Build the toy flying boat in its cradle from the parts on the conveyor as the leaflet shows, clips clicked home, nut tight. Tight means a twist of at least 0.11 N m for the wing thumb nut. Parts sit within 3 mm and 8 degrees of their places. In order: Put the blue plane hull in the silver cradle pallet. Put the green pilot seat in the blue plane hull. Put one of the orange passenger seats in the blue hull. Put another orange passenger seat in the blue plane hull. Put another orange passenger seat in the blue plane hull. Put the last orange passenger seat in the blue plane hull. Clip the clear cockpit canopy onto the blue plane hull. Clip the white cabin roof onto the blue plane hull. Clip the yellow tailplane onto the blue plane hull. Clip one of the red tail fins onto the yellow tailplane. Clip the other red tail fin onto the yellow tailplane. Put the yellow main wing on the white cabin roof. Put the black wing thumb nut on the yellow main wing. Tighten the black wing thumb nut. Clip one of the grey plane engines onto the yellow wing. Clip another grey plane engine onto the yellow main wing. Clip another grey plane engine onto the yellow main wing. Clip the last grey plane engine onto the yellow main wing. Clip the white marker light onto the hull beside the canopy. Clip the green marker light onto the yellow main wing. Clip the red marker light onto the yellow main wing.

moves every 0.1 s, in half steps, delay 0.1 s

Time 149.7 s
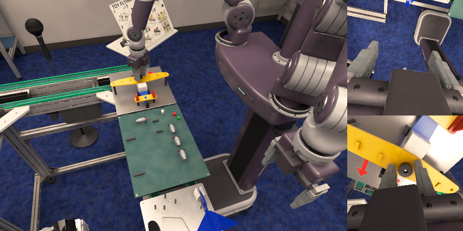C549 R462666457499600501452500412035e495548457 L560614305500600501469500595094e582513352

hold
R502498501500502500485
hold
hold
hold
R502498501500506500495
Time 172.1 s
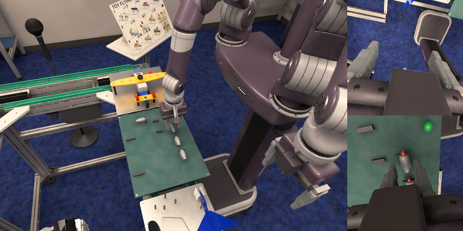C549 R501678392500600500595500531032e516555409 L560615304500600501469499595094e582513353

R501528503
R501532503499500502500
R501524503
R503514503
R503506503
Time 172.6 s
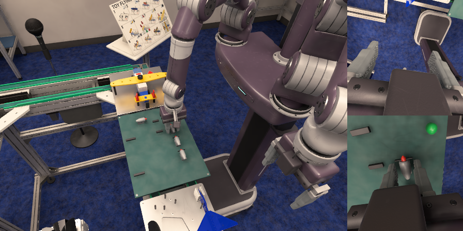C549 R501684392500600500595500531032e515560407 L560615304500600501469499595094e582513353

hold
hold
R501498503498500499480
hold
R501498503500500500500
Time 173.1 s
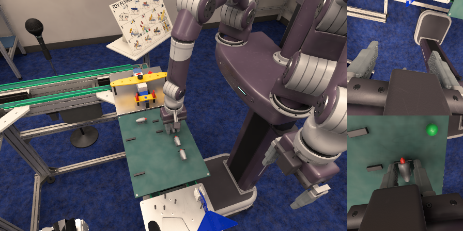C549 R501685392500600500595500531020e514561407 L560615304500600501469499595094e582513353

hold
hold
hold
R498474504
R495448507
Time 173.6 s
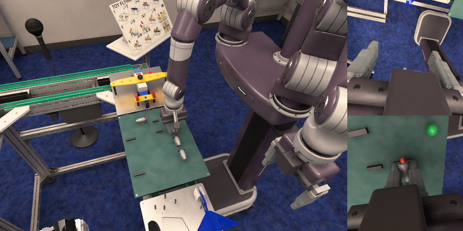C549 R501685392500600500595500531018e515559408 L560615304500600501469499595094e582513353

R486424516
R476414529
R458424547
R440446563
R427472573
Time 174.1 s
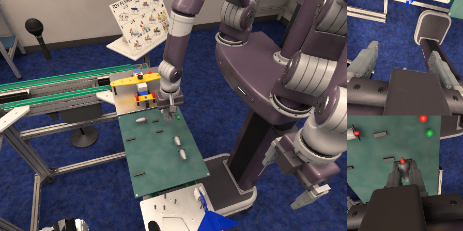C549 R494666399500600499595501531018e514544420 L560614305500600501469499595094e582513353

R422490577
R421498579
R421500579
R423500580
R424498578500498500500
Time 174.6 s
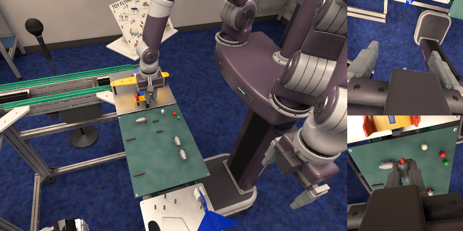C549 R476664417501600499595500531018e505545431 L560614305500600501469499595094e582513352

R424498578
R421500579
R421500579
R425500576
R432500571
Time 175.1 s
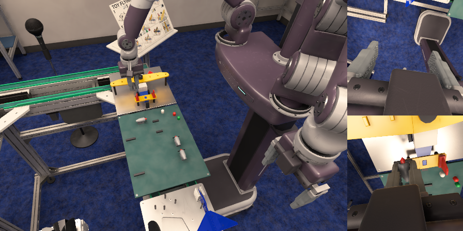C549 R454664439501600499595499531018e493551448 L560614305500600501469499595094e582513353

R442502562
R456502546
R471504531
R486504516
hold
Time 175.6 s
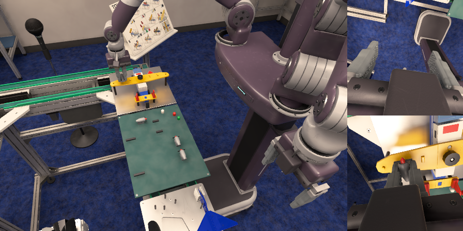C549 R442665450501600499595499531018e489557454 L560614305500600501469500595094e582513353

R502498501
hold
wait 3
R503498499
hold
hold
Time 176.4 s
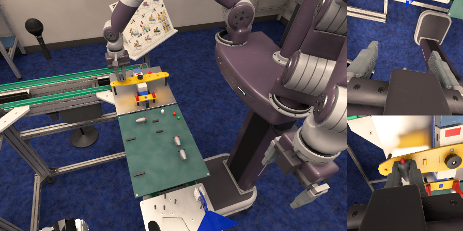C549 R442665451501600500595500531018e489557454 L560614305500600501469500595094e582513353

hold
R501502503499500502507
R501504503
R502506501
R502506501
R502504501
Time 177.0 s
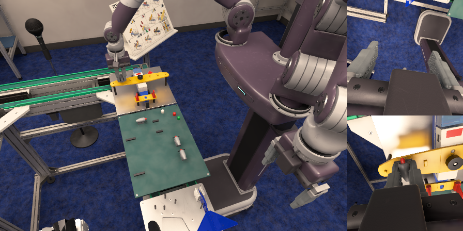C549 R441666451500600499595500531018e489558454 L560614305500600501469500595094e582513353

R502504501
R502506501
R502508501
hold
hold
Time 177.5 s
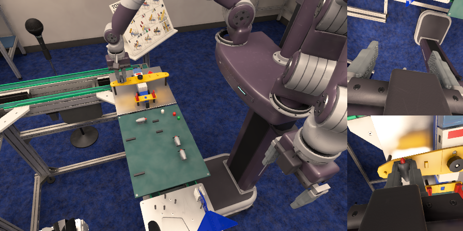C549 R441667451500600500595500531018e488559454 L560614305500600501469499595094e582513353

R502504501
R502502501
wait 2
R502500501500500500509
hold
R502498501
R502496501500502500509
hold
R502496501500500500509
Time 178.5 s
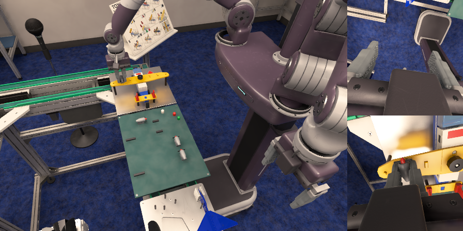C549 R441667451500600500595500531018e488559454 L560614305500600501469500595094e582513353

hold
hold
R502490501500500500504
R502484501
hold
hold
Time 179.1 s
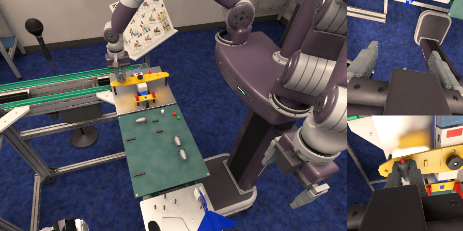C549 R441665451500600500595500531018e489557454 L560614305500600501469500595094e582513353

R502498501
hold
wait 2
R502502501499500502507
R502504501
R504506502
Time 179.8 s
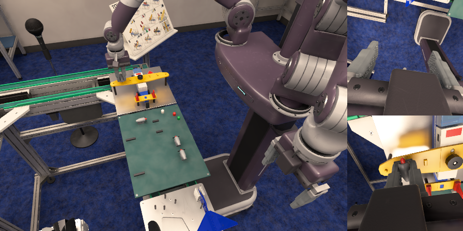C549 R441666451500600500595501531018e489557454 L560614305500600501469500595094e582513353

R504506502502500501500
R502504501
R502504501
hold
hold
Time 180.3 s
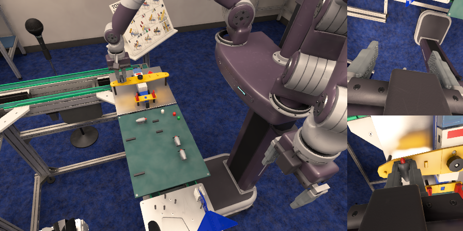C549 R441667451499600500595501531018e489558454 L560614305500600501469499595094e582513353

hold
R502504501
R502508501
R502508501
hold
R501504503
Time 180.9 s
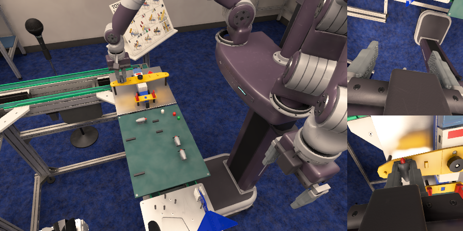C549 R441667451499600500595501531018e488559454 L560614305500600501469499595094e582513352

R501502503
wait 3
R502502501500500500509
hold
R502498501
R502496501500500500509
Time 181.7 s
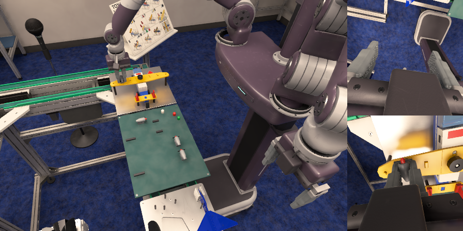C549 R441667451499600500595500531018e488559454 L560614305500600501469499595094e582513353

hold
hold
R501500503
R501502503500500500514
R502502501500500500510
R502500501
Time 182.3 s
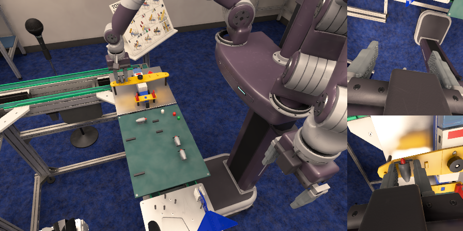C549 R441668451500600500595500531032e488559454 L560614305500600501469499595094e582513353

hold
R504494502
R502472501
R503450499500498500500
R509446489500488500500
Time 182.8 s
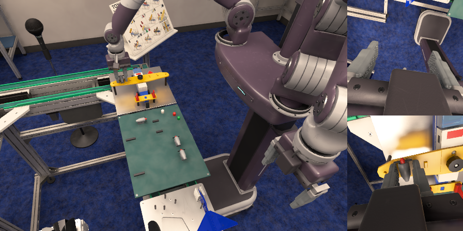C549 R441664451499600500595501531028e490555454 L560614305500600501469500595094e582513353

R515454476500478500504
R519470467500470500500
R521484463498464499500
R523494462498462499500
R523496462501462498500
